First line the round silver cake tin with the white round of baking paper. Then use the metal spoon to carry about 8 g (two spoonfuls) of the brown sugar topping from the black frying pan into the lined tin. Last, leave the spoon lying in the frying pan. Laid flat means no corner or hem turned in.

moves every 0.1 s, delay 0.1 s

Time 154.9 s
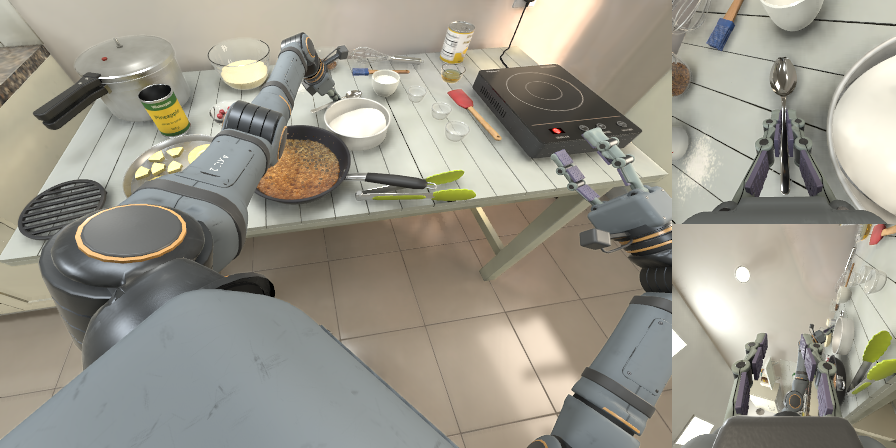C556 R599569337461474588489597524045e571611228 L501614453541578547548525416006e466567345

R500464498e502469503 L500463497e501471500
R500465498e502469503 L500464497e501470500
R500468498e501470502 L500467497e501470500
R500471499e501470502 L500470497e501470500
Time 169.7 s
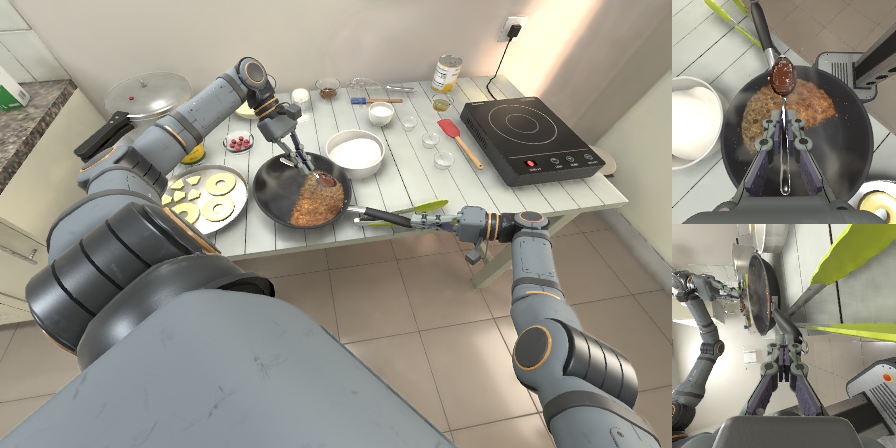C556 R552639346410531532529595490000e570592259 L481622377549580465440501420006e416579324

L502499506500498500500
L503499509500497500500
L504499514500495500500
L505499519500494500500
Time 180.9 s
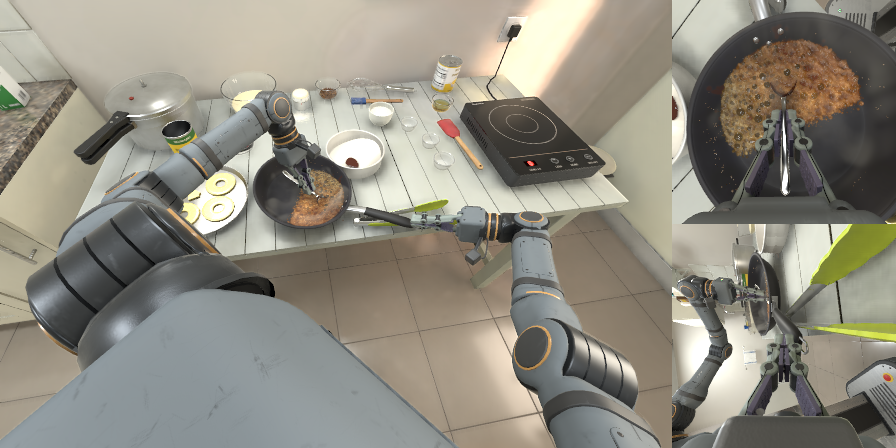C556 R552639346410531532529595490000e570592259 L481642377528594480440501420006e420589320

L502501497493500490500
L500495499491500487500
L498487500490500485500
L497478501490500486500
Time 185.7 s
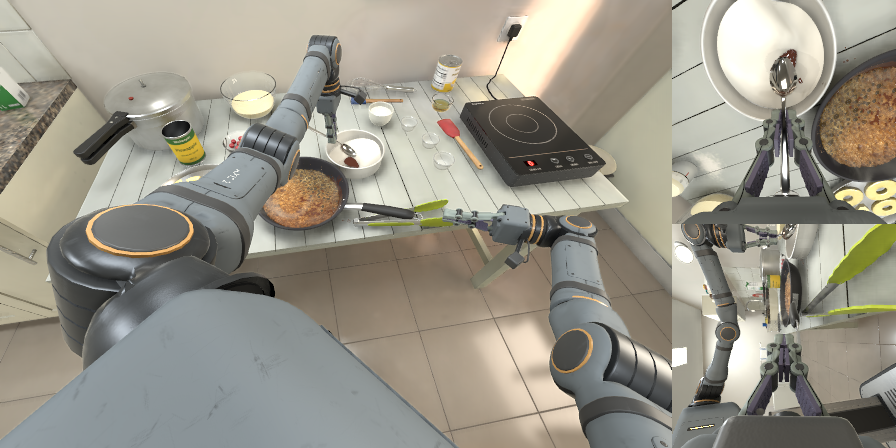C556 R567626340407516534515599495000e578588256 L498629417503600500477501403006e471580339

L509493496504500520500
L507495496503500514500
L504496497502500508500
hold
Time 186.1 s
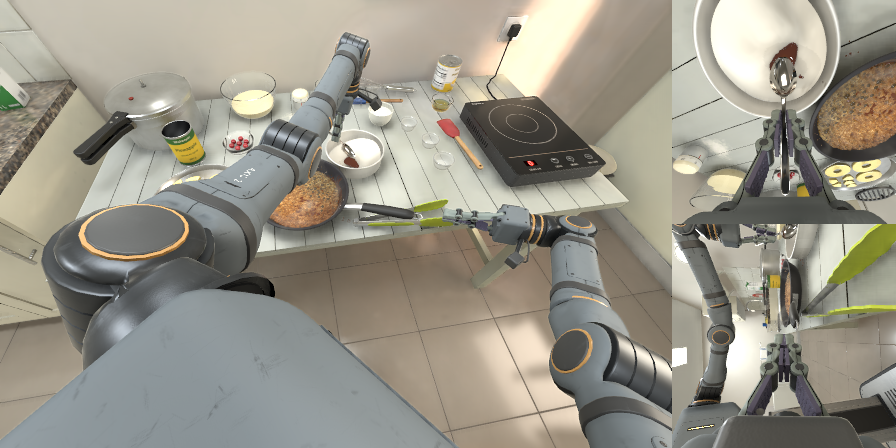C556 R567626340407516534515599495000e578588256 L501628417483598504477500403006e480578338

hold
hold
hold
hold
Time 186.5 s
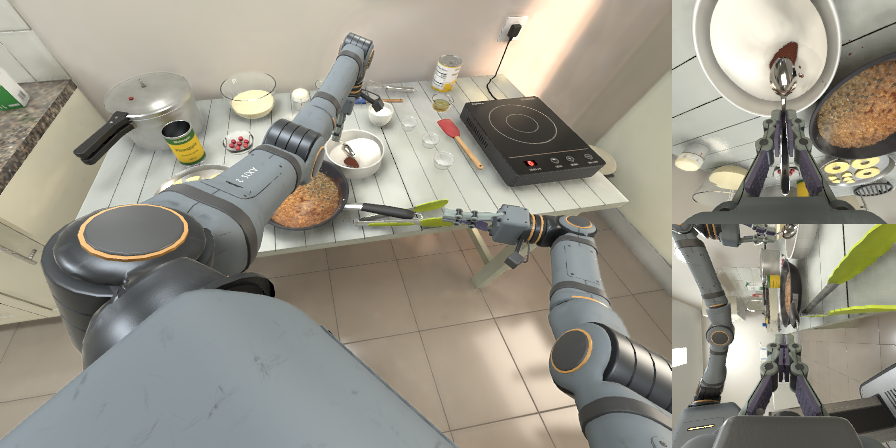C556 R567626340407516534515599495000e578588256 L502628417481598505477501403006e482577338

hold
hold
hold
hold
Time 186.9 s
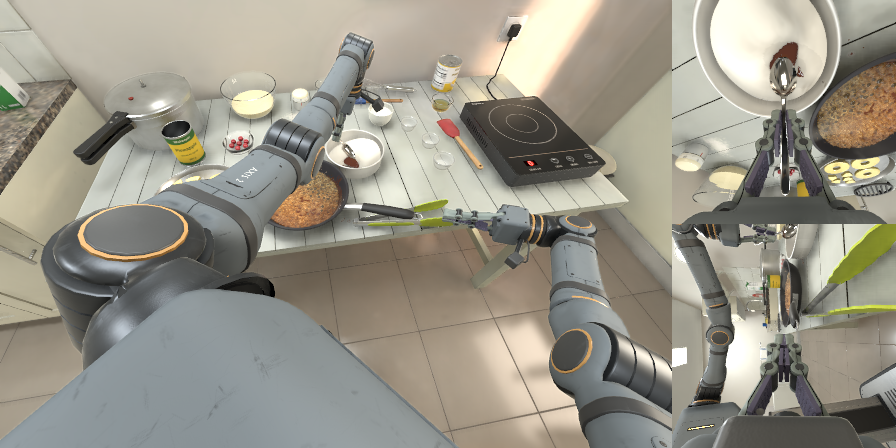C556 R567626340407516534515599495000e578588256 L502628417482598505477501403006e482577338

hold
hold
hold
hold
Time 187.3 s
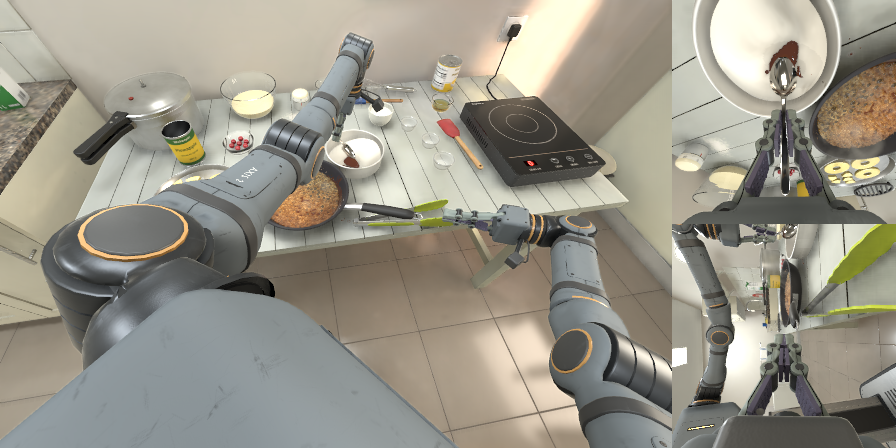C556 R567626340407516534515599495000e578588256 L502628417482598505477501403006e482577338

hold
hold
hold
hold
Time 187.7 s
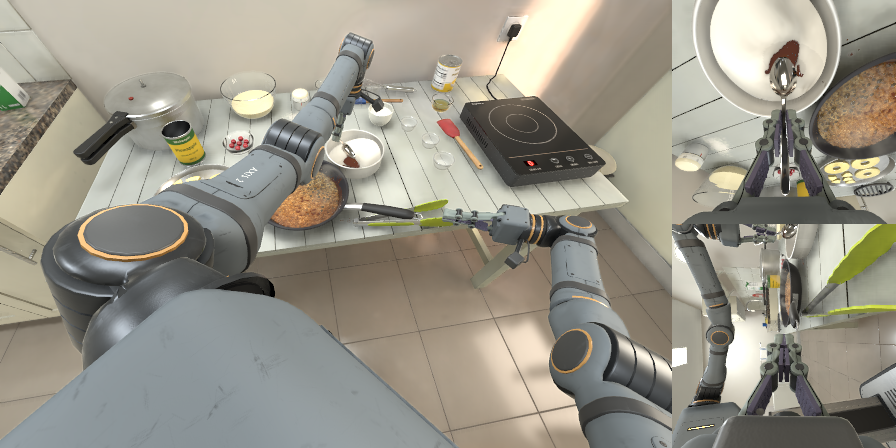C556 R567626340407516534515599495000e578588256 L502628417482598505477501403006e482577338

hold
hold
hold
hold
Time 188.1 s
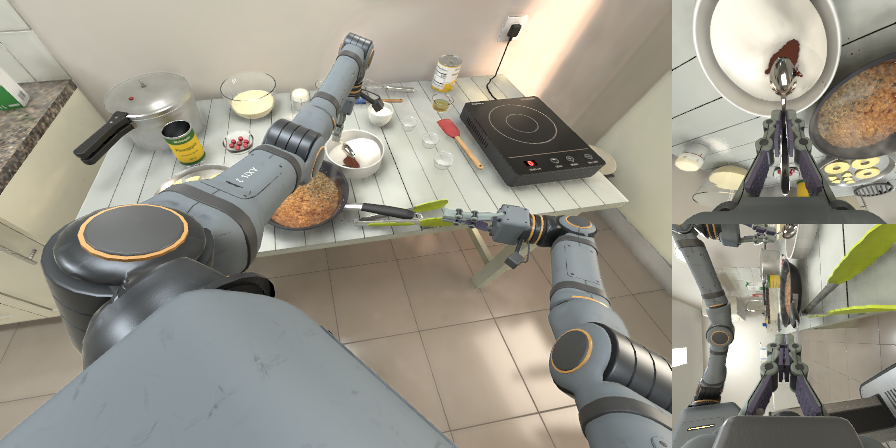C556 R567626340407516534515599495000e578588256 L502628417482598505477501403006e482577338

hold
hold
hold
hold
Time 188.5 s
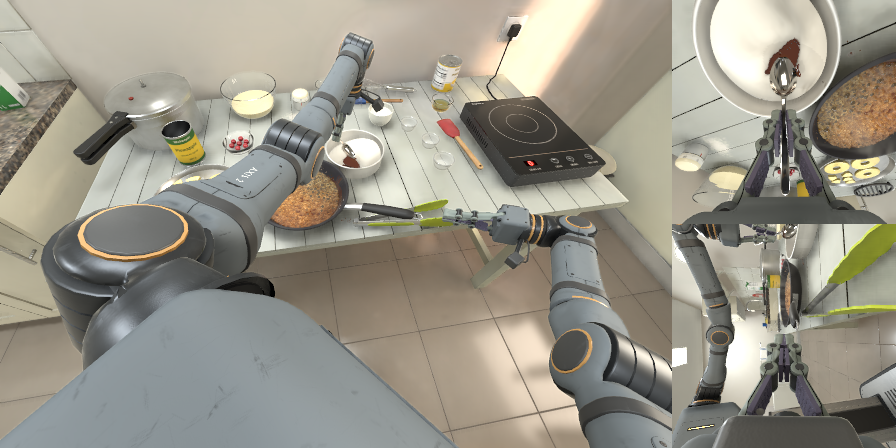C556 R567626340407516534515599495000e578588256 L502628417482598505477501403006e482577338

hold
hold
hold
hold
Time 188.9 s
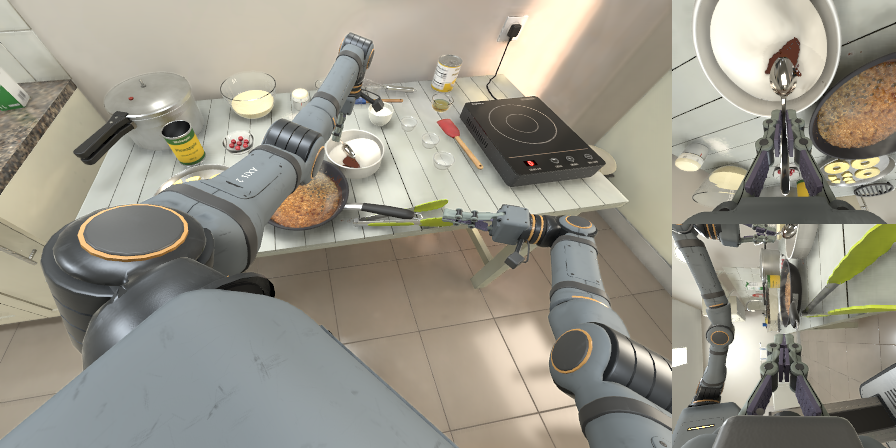C556 R567626340407516534515599495000e578588256 L502628417482598505477501403006e482577338

hold
hold
hold
hold
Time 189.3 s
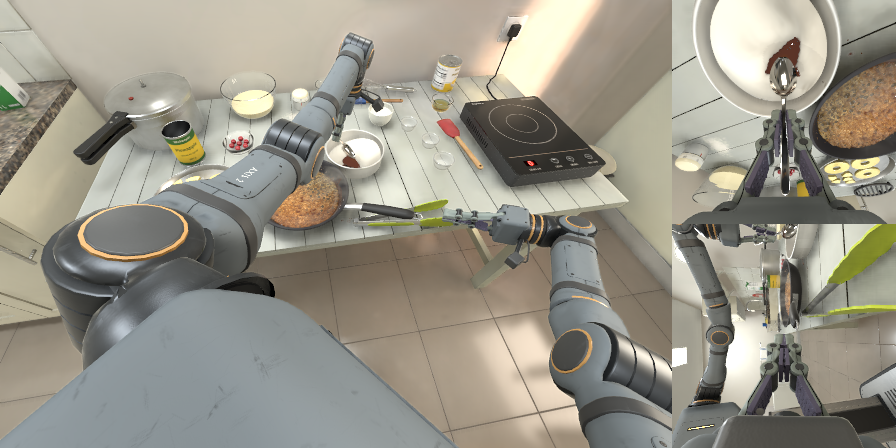C556 R567626340407516534515599495000e578588256 L502628417482598505477501403006e482577338

hold
hold
hold
hold
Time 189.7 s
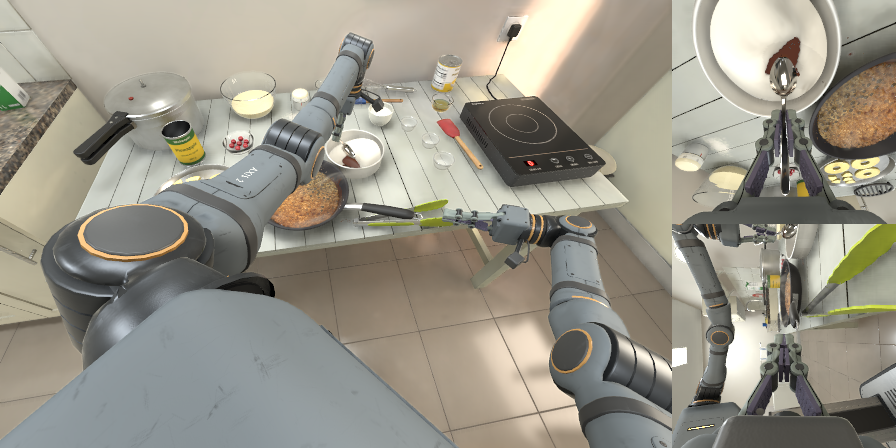C556 R567626340407516534515599495000e578588256 L502628417482598505477501403006e482577338

hold
hold
hold
hold
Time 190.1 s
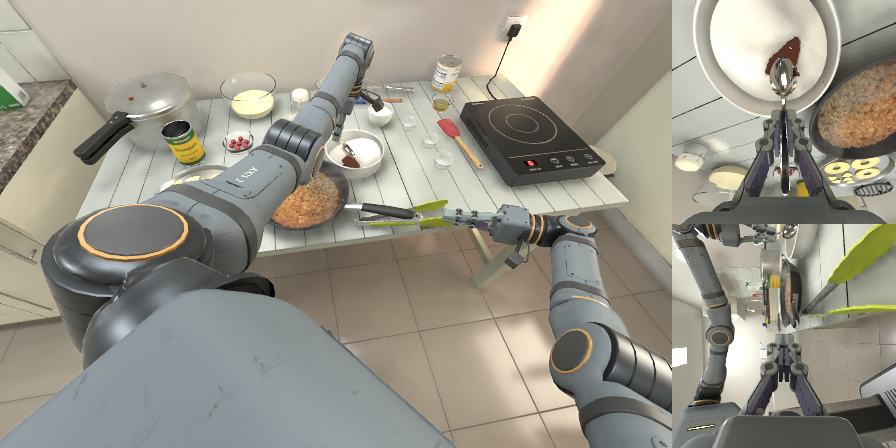C556 R567626340407516534515599495000e578588256 L502628417482598505477501403006e482577338

hold
hold
hold
hold
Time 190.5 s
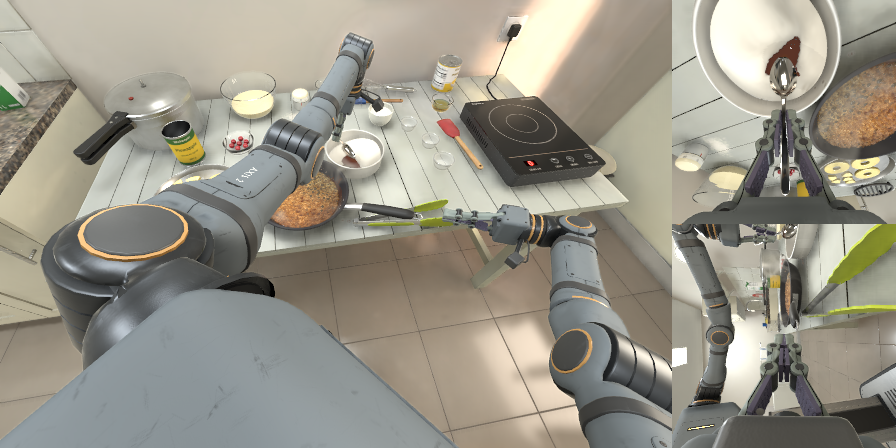C556 R567626340407516534515599495000e578588256 L502628417482598505477501403006e482577338

hold
hold
hold
hold
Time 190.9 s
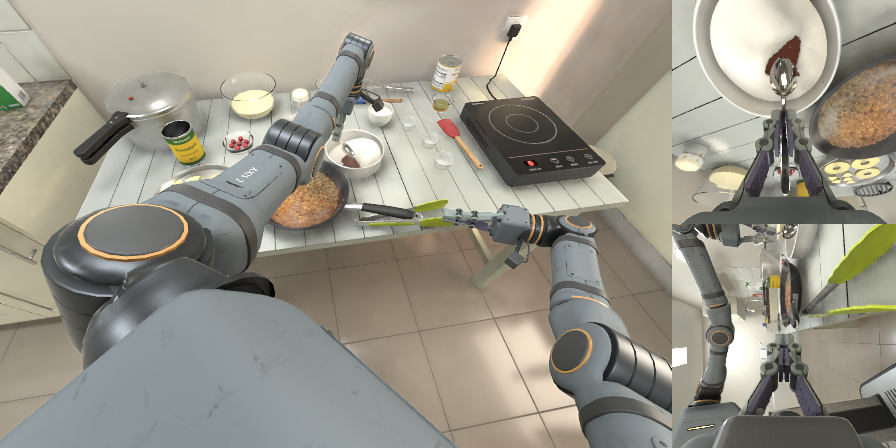C556 R567626340407516534515599495000e578588256 L502628417482598505477501403006e482577338

L498496497500500498500
L496492498499500495500
L493486498498500489500
L489481496496500484500
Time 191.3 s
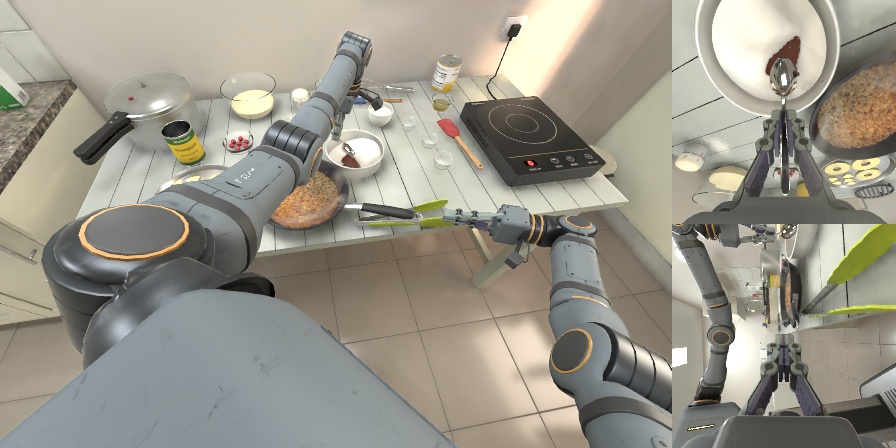C556 R567626340407516534515599495000e578588256 L501627417484599505477501403006e481578338

L485481490495502480500
L481484480494505479500
L476492467493509480500
L472498455493512481500
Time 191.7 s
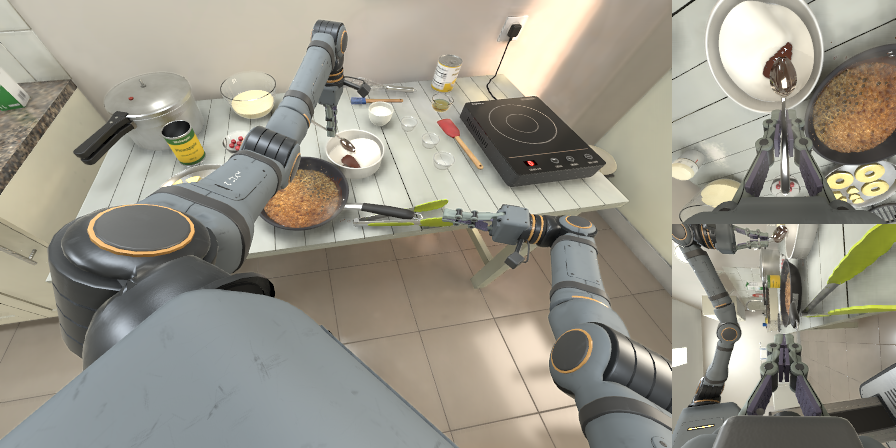C556 R567626340407516534515599495000e578588256 L497622414504600500475501403006e471581339

L469504445492515483500
L468507440492516483500
L468509437491517484500
L470510437491517484500
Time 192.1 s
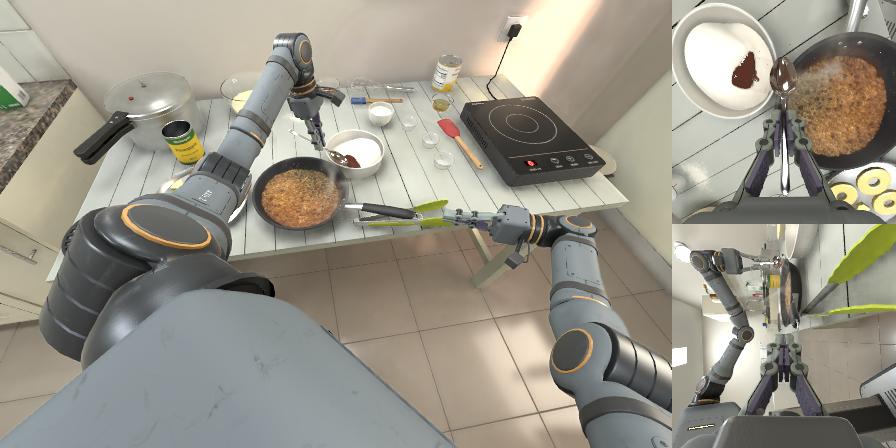C556 R567626340407516534515599495000e578588256 L488623399521597492461501408006e448591333

L472513439491517484500
L476516445492515485500
L480522454492512486500
L484528465492509487500
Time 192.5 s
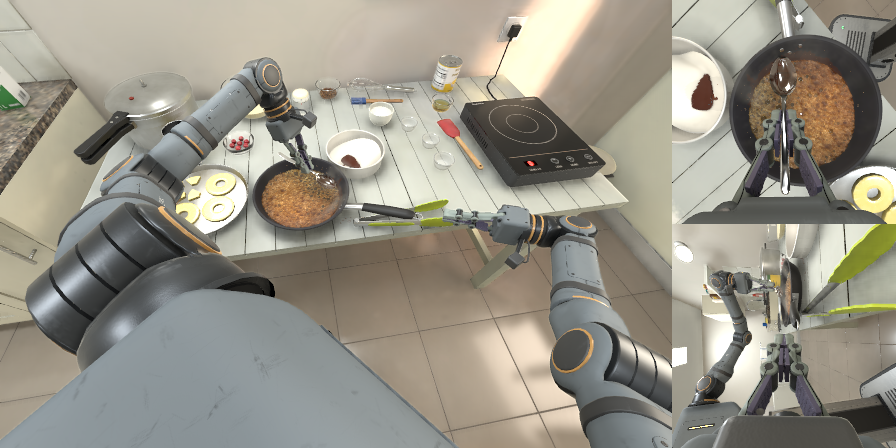C556 R567626340407516534515599495000e579588256 L480628382534592479446501416006e421584324

L489535478493506488500
L493539488494503490500
L496537494495501492500
L498531496496500495500
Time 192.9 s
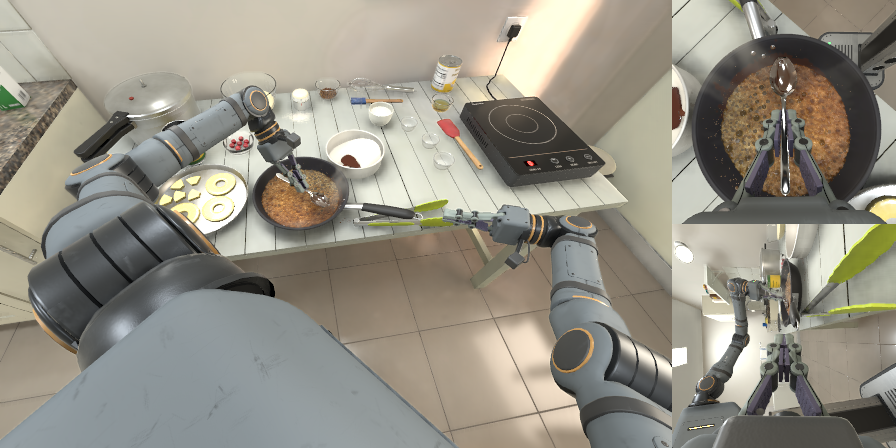C556 R567626340407516534515599495000e579588257 L476639375544585469440502420006e413580321

L499522498498500497500
L499514498499500498516
L499507498
hold
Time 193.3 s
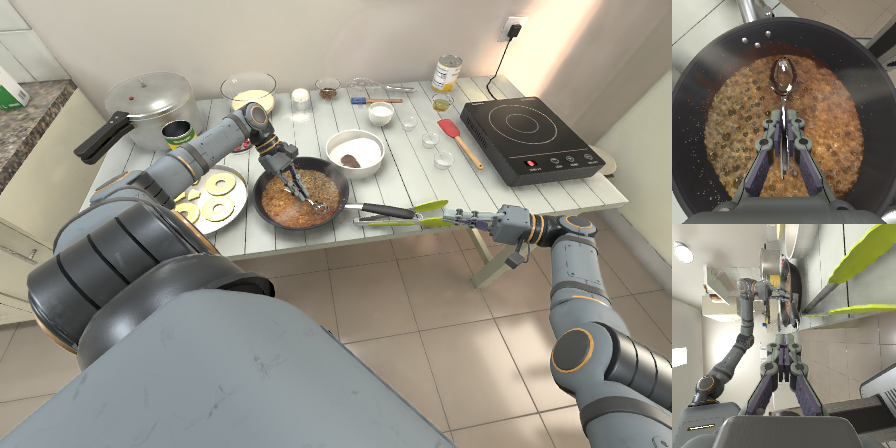C556 R567626340407516534515599495000e579588256 L476647375547582467440502420006e417588319

hold
hold
L500499499
hold
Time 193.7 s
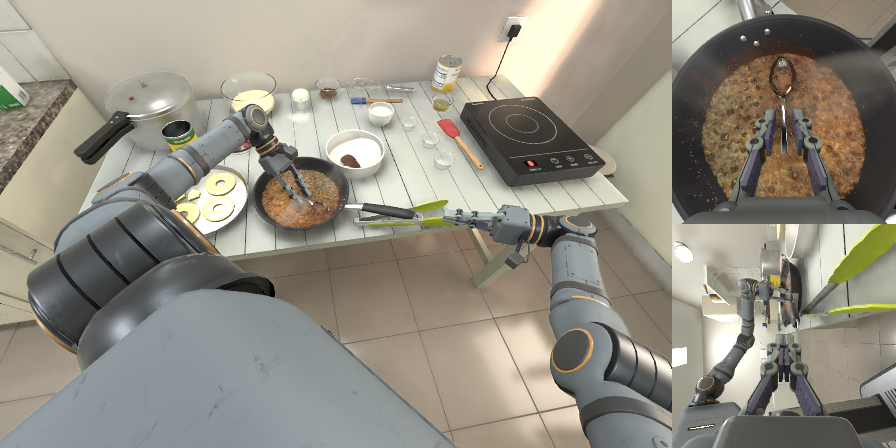C556 R567626340407516534515599495000e579588256 L476647375547582467440502420022e417588319

hold
hold
hold
hold
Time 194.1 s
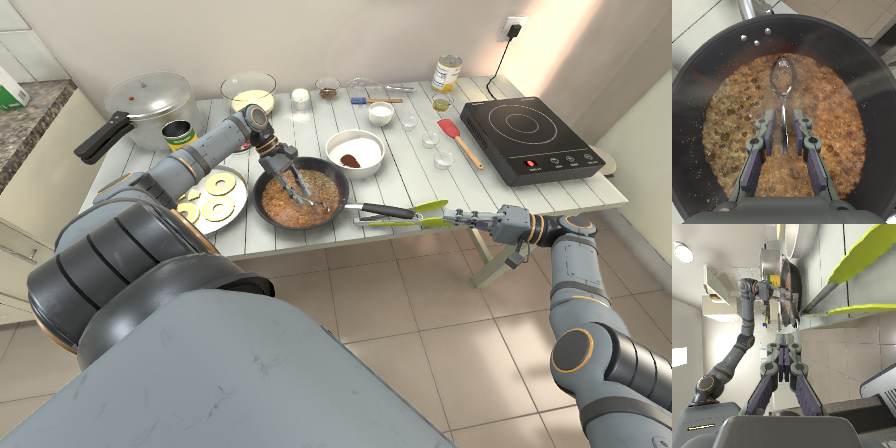C556 R567626340407516534515599495000e579588256 L476647375547582467440502420022e417589319

hold
L499499499
hold
hold
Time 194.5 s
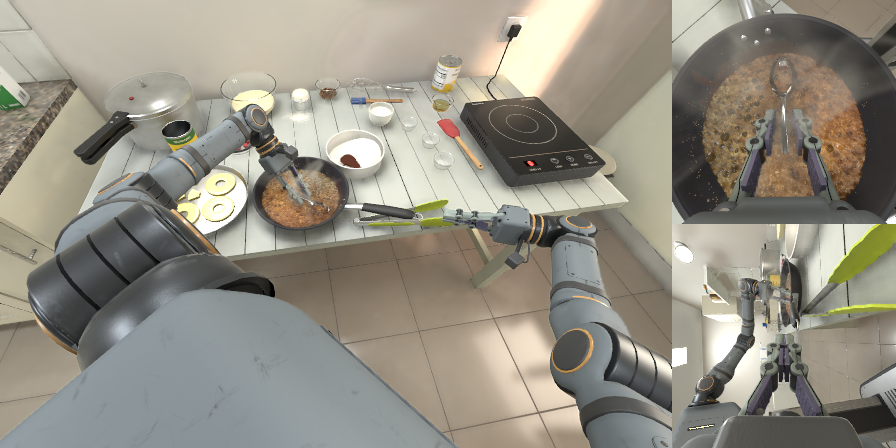C556 R567626340407516534515599495000e579588256 L476647375547582467440502420022e418589319

L500498499
hold
hold
hold
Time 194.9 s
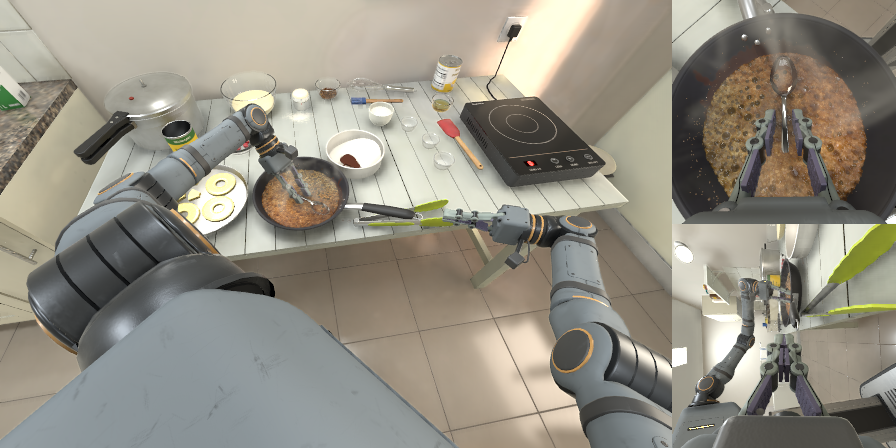C556 R567626340407516534515599495000e579588256 L476647375547582467440502420022e418589319

L500495498
L500490498
L498478499
L496467500
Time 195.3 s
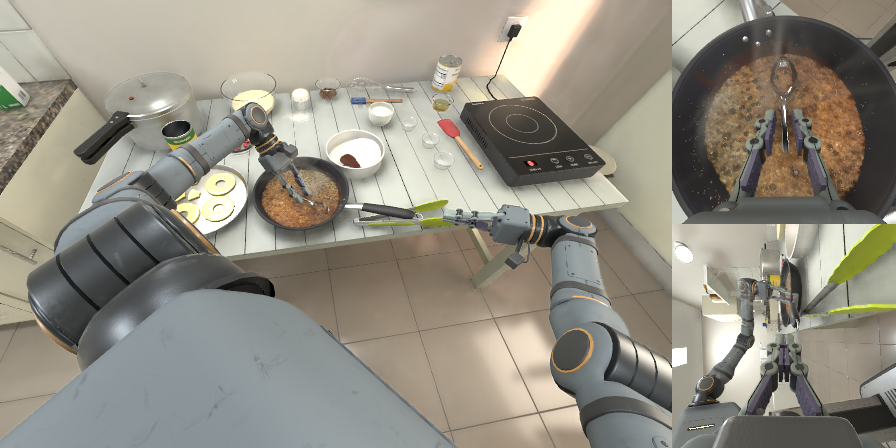C556 R567626340407516534515599495000e579588256 L476646375547582467440502420022e417588319

L493455503
L490448505
L489448505
L490454505
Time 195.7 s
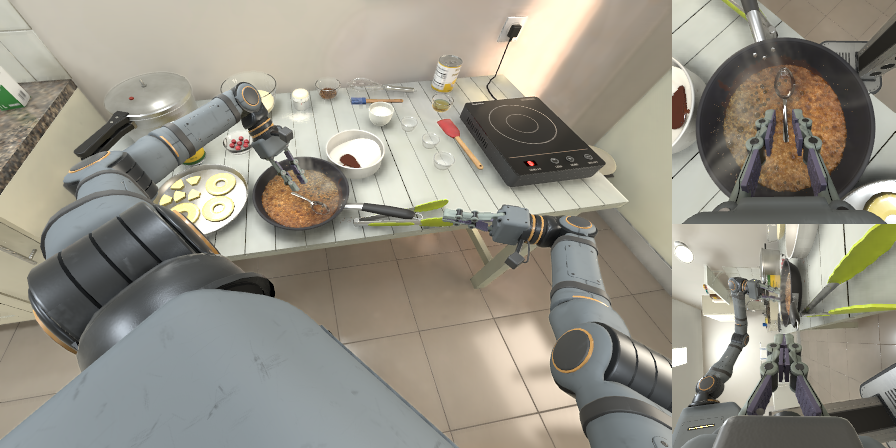C556 R567626340407516534515599495000e579588256 L474633377547582467441502420022e413579321

L492465503
L494475501
hold
L498492498
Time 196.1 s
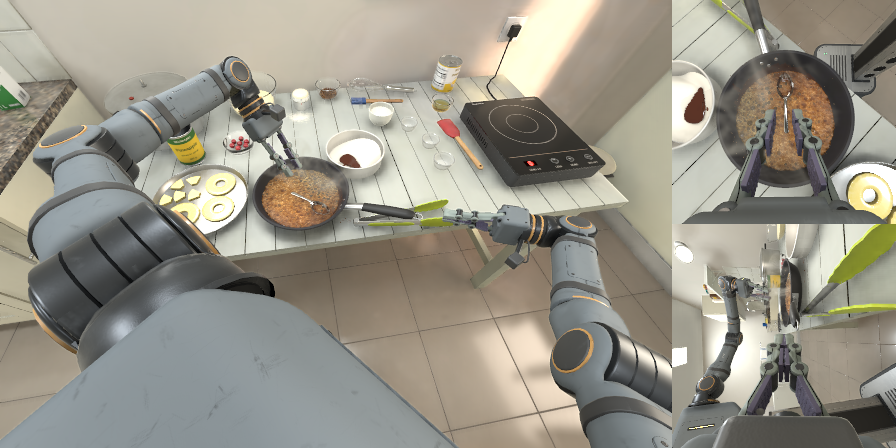C556 R567626340407516534515599495000e579588257 L471623378547582467440502420022e411569323

hold
hold
hold
hold
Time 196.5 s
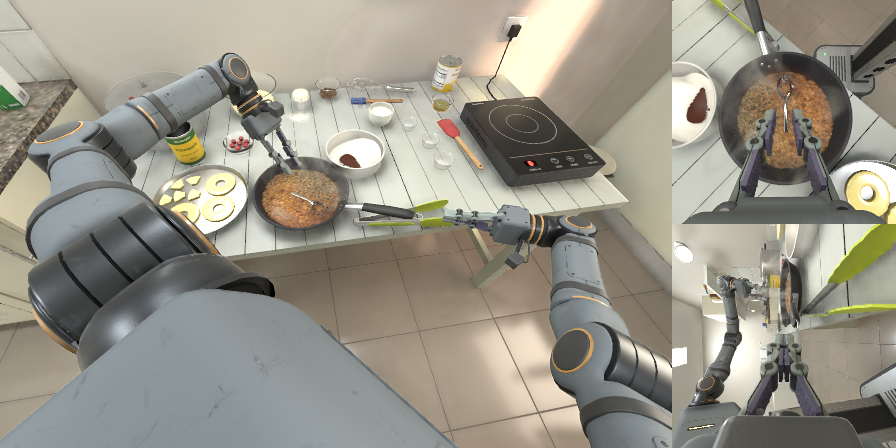C556 R567626340407516534515599495000e579588256 L471621379547582467440502420022e410568323

hold
L499499497
L499499496
hold
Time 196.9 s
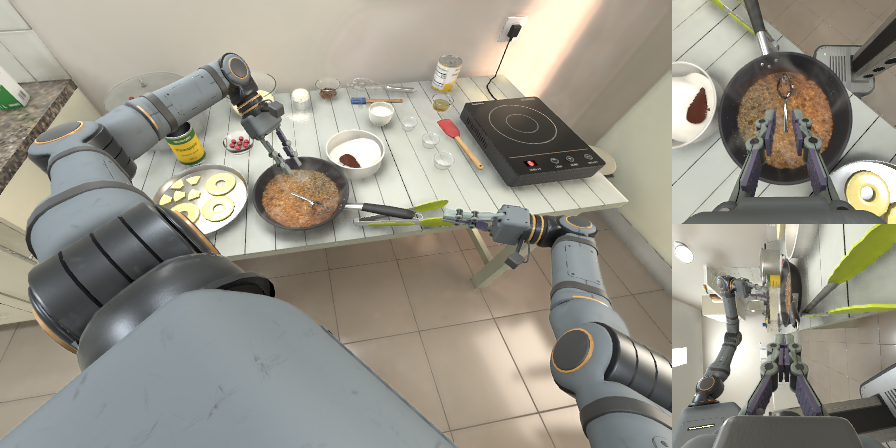C556 R567626340407516534515599495000e579588256 L471622378547582467440502420022e410568323

hold
hold
hold
hold
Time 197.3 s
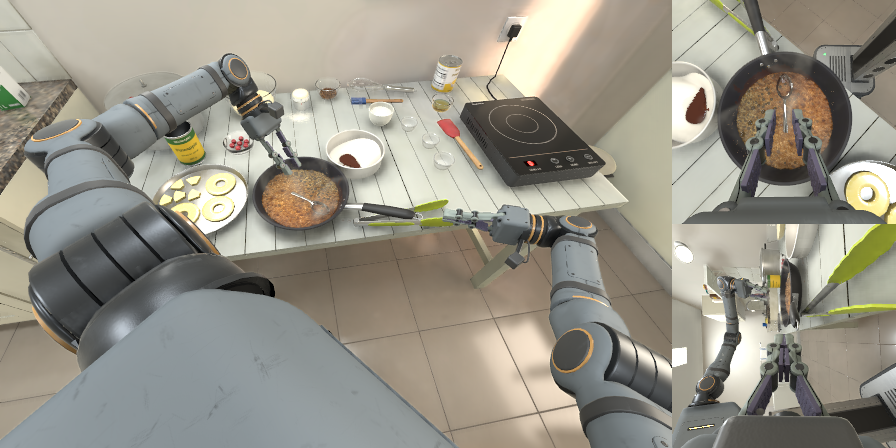C556 R567626340407516534515599495000e579588256 L471622378547582467440502420022e410567323

hold
hold
hold
hold
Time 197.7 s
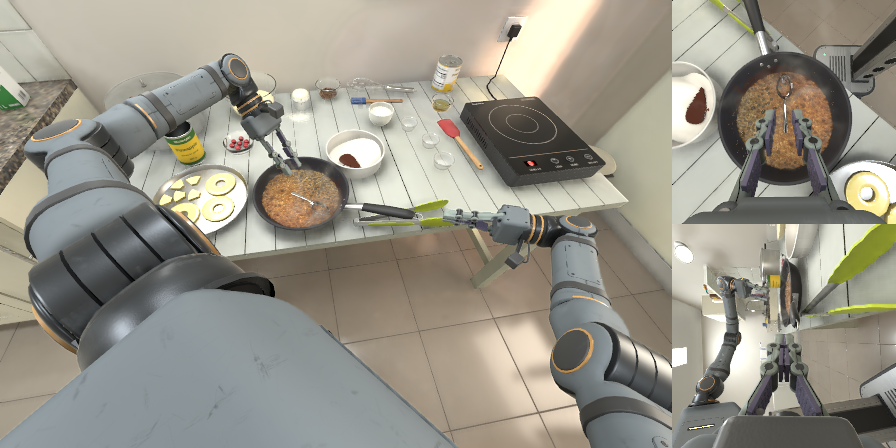C556 R567626340407516534515599495000e579588256 L471622378547582467440502420022e410567323

hold
hold
hold
hold
